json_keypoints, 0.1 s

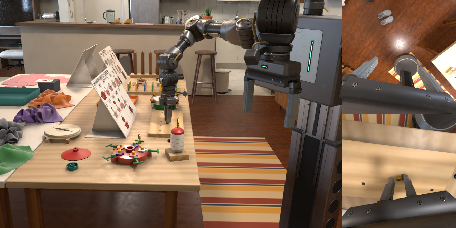R 254 -600 43, 0 0 -100, 23 97 0, 25. L 544 295 369, 0 0 -100, 0 -100 0, 110. Base. Camera 1104 792 597, -50 -81 -31, -85 52 2
{"right": {"points": [253.9, -599.5, 163.3, 249.2, -621.8, 43.3, 259.4, -577.8, 43.3]}, "left": {"points": [543.8, 295.3, 489.4, 543.7, 230.2, 369.5, 543.7, 360.2, 369.3]}, "base": [0.0, 0.0, 0.000]}

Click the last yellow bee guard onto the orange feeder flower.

{"right": {"points": [253.5, -600.4, 155.5, 248.8, -622.7, 35.6, 259.0, -578.7, 35.5]}, "left": {"points": [543.9, 295.2, 489.3, 543.7, 230.1, 369.4, 543.7, 360.1, 369.3]}}
